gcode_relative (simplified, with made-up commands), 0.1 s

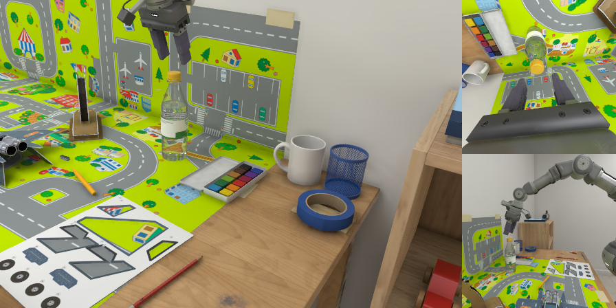R 729 71 256, 36 0 -93, 0 100 0, 52. Camera -15 -534 483, 77 46 -44, 53 -84 6

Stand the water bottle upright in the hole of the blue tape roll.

G91 G1 X-0.1 Y-1.0 Z-5.0
